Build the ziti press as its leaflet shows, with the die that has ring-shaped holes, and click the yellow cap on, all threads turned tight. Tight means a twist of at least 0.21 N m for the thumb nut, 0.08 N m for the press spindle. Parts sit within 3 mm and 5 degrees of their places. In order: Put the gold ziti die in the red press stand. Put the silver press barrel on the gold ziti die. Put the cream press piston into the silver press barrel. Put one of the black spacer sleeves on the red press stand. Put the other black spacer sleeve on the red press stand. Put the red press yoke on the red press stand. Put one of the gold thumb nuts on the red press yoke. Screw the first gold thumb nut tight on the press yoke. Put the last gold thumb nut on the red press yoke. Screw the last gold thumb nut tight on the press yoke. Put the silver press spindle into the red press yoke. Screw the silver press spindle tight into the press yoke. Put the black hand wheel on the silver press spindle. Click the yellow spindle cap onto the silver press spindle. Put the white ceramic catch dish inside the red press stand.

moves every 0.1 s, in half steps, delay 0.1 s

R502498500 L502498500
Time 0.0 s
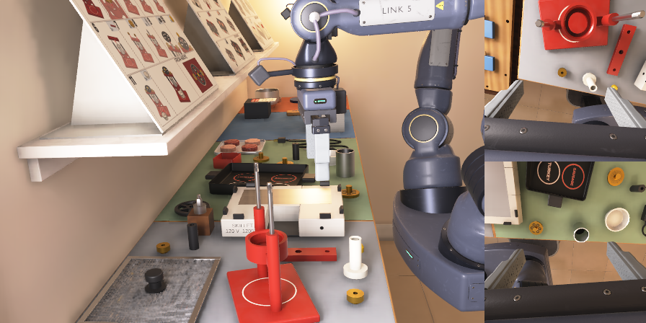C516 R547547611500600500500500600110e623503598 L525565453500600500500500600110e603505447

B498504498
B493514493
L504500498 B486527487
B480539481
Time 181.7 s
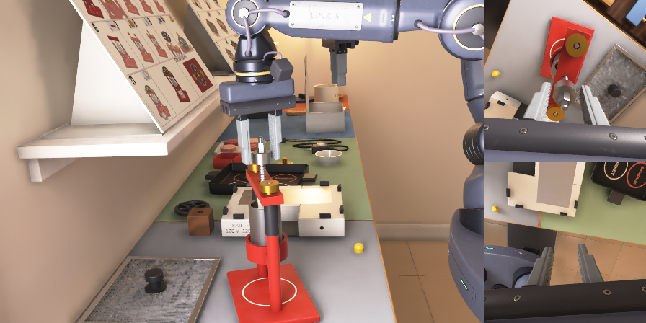C516 R551549561500600500487500599032e628505567 L503562458500600500415500447039e579510438

L502500500500390500500
L502500500500418500500
L502498500500462500500
L502498500
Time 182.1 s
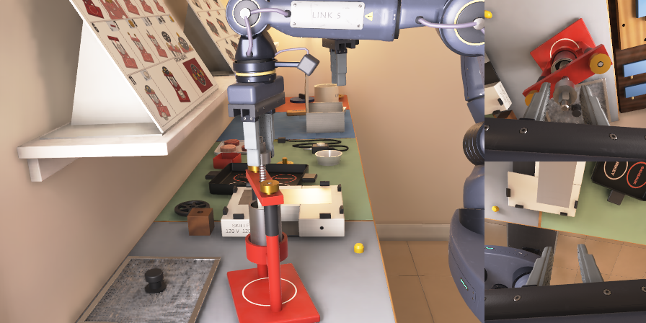C516 R551549561500600500487500599032e628505567 L503562458500600500457501410039e579510441

hold
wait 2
L504498499500500502486
hold
hold
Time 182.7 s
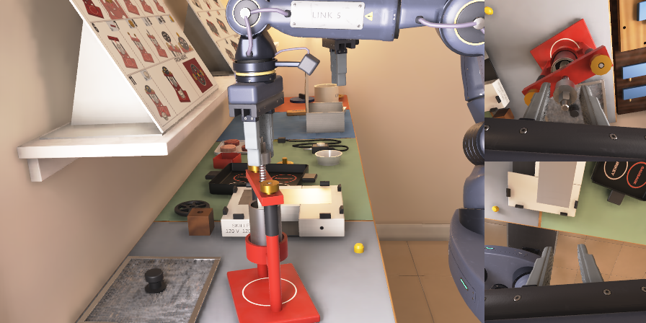C516 R551549561500600500487500599032e628505567 L503562458500600501458500409039e580510441

hold
hold
hold
L502500500500510500500
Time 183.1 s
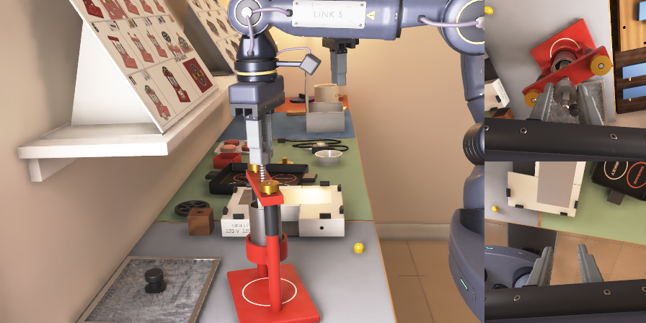C516 R551549561500600500487500599032e628505567 L503562458500600501458500409029e580510441

L502500500500550500500
L502502500500588500500
L502502500498606500500
L501502498498610500500
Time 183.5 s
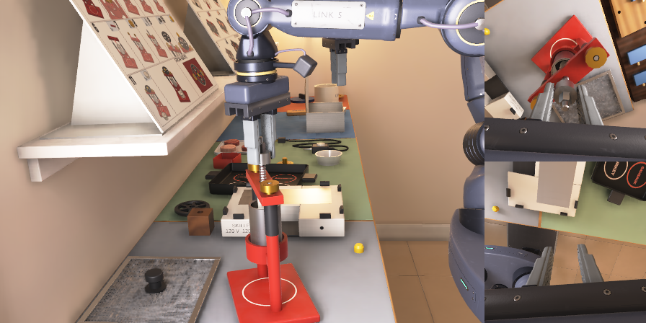C516 R551549561500600500487500599032e628505567 L503562458500600501423500436029e579510438

L501502498500610500500
L502502500500612500500
L502502500500612500500
L502502500500610500500
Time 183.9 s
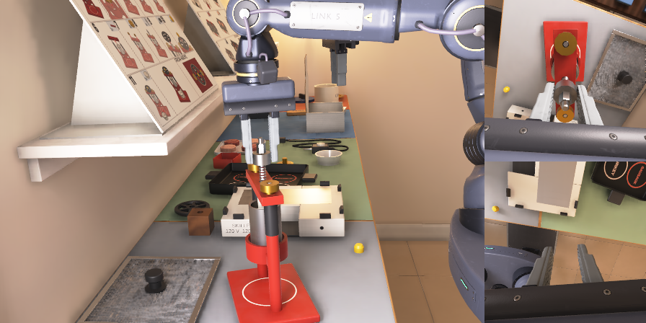C516 R551549561500600500487500599032e628505567 L503562458500600500401500511029e578511435

L502502500500612500500
L500502500500610500500
L500502500500610500500
L500502500500610500500
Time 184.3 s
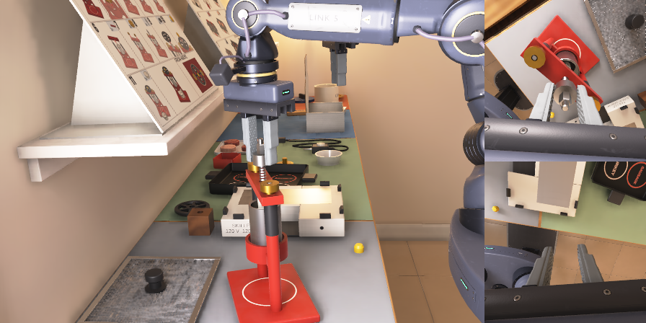C516 R551549561500600500487500599032e628505567 L503563458500600500440500580029e577512432

L500502500500612500500
L500502500500610500500
L500502500500608500500
L500502500500610502500
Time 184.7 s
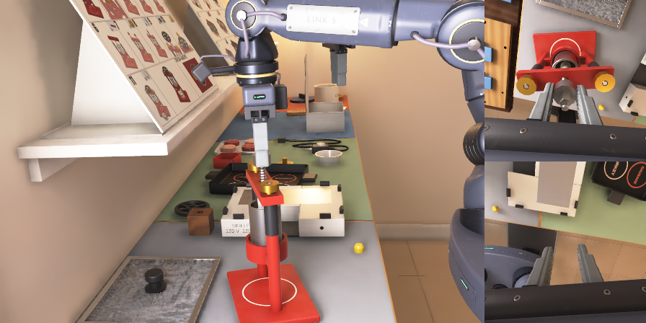C516 R551549561500600500487500599032e628505567 L503563458500600500517500599029e576513429

L500502500500612502500
L500502500500610500500
L500502500500608500500e489512482
L500502500500610500500
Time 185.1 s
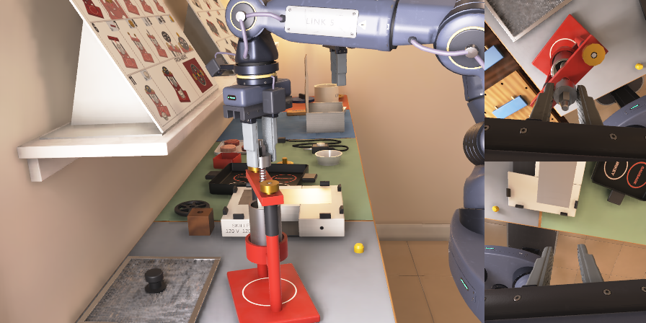C516 R551549561500600500487500599032e628505567 L503563458500600500583500555029e574515426

L500502500500610500500
L500502500500610502500
L500502500500608502500
L500502500500610500500
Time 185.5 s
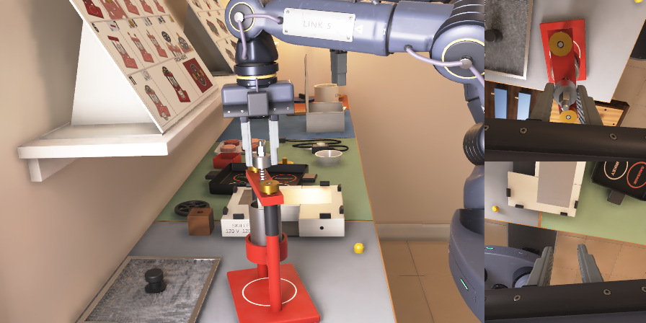C516 R551549561500600500487500599032e628505567 L503564458500600500598500478029e573516423

L500502500500610500500
L500502500500612500500
L500502500500612500500
L502502500500610500500
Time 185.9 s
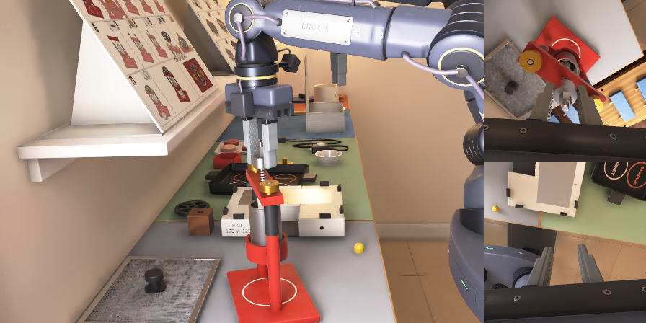C516 R551549561500600500487500599032e628505567 L503564458500600500552500415029e571518421

L502502500500612500500
L502502500500600500500
L502500500500560500500
hold
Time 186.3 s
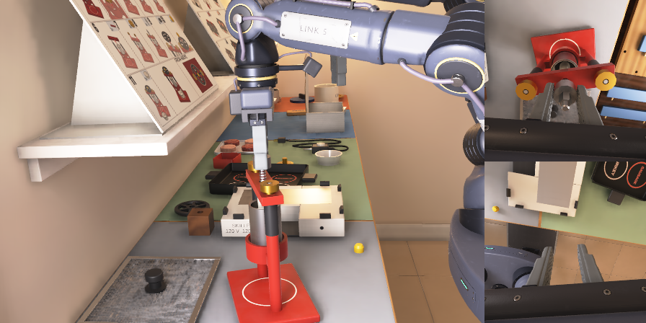C516 R551549561500600500487500599032e628505567 L503564458500600500480500402029e570519419

hold
L500500500500500500510
hold
hold
hold
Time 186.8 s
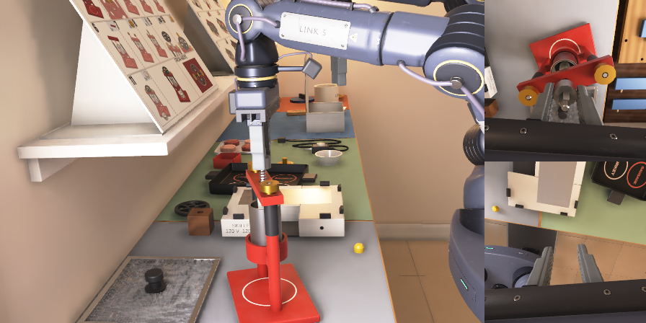C516 R551549561500600500487500599032e628505567 L503564458500600500476500403032e570520419

hold
L504498499500472500500
L504498499500428500500
L504498499500398500500
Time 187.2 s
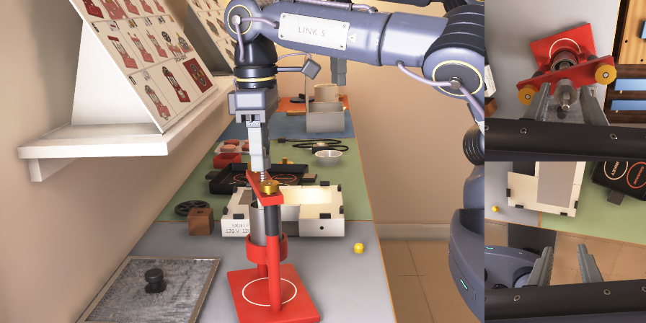C516 R551549561500600500487500599032e628505567 L503564458500600500491500400039e570519419

L502498500500390500500
L502498500500390500500
L502498500500388502500
L502498500500390502500
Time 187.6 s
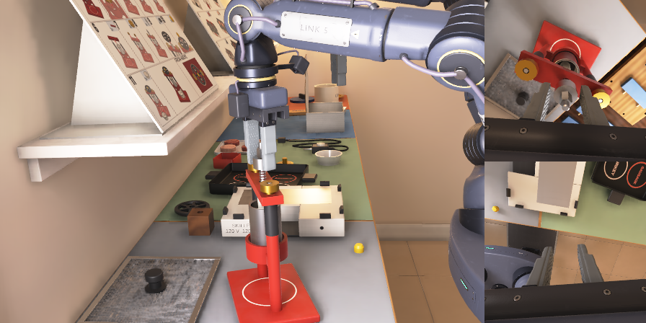C516 R551549561500600500487500599032e628505567 L503564458500600500565500424039e572517422

L502498500500392500500
L502498500500390500500e502498508
L504500499500390500500
L504500499500390500500
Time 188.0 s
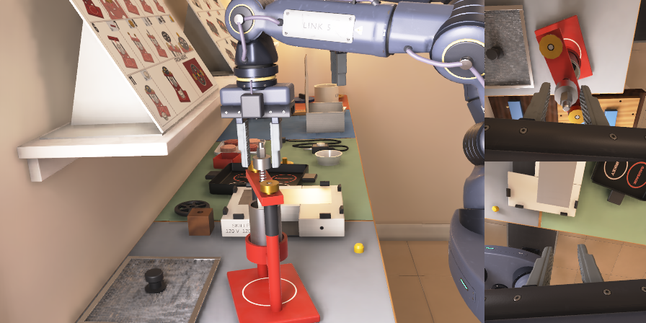C516 R551549561500600500487500599032e628505567 L503564458500600500600500495039e573515424

L502498500500390500500
L502498500500390500500
L502498500502388500500
L502498500502390500500
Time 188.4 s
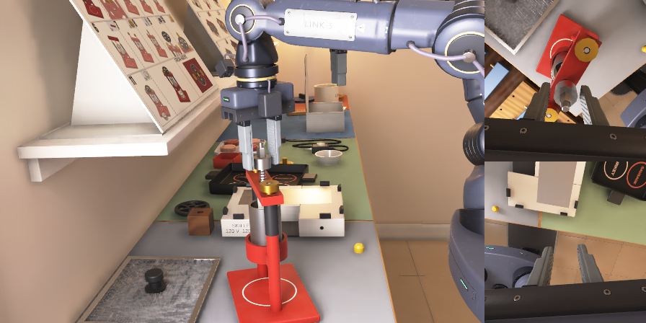C516 R551549561500600500487500599032e628505567 L503564458500600500573500569039e575514427

L501498498500390500500
L502500500500390500500
L502500500500390500500
L504498499500390500500
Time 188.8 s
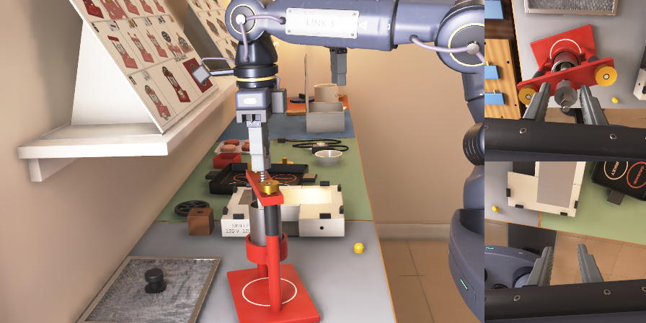C516 R551549561500600500487500599032e628505567 L503564458500600500501500600039e576513430

L504498499500388500500
L502498500500388500500
L502500500500388500500
L502500500500392500500
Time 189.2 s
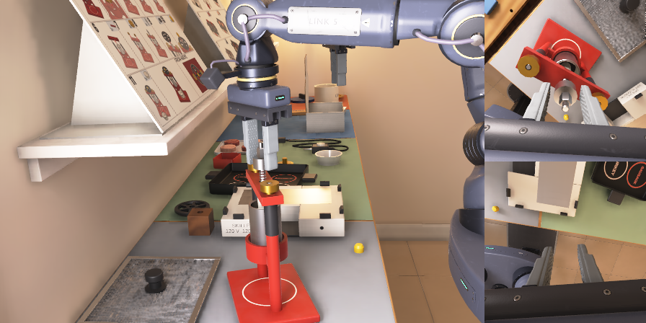C516 R551549561500600500487500599032e628505567 L503564458500600500428500569039e577512433

L502498500500390500500
L502498500500390500500
L501498498500388500500
L502498500500390502500
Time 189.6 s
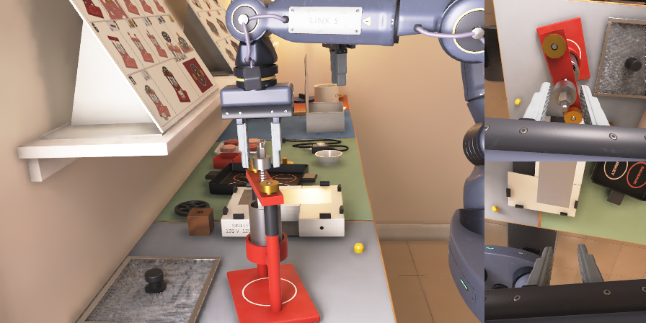C516 R551549561500600500487500599032e628505567 L503564458500600500400501494039e578511437

L502498500500392502500
L504498499500390500500
L504500499500390500500
L502500500500420500500
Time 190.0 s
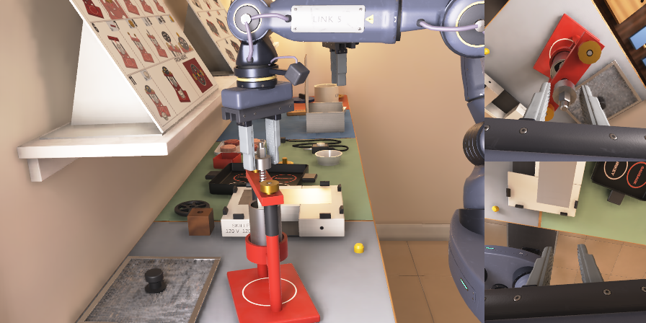C516 R551549561500600500487500599032e628505567 L503564458500600500435500424039e580510440

L502500500500462500500
L502498500
hold
hold
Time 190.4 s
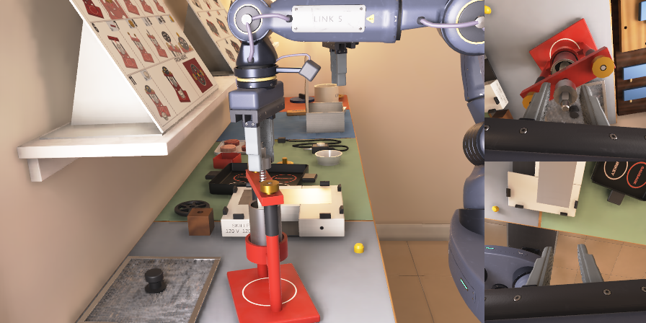C516 R551549561500600500487500599032e628505567 L503564458500600500458500409039e580510441

hold
L501500498500500500486
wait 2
L502498500
hold
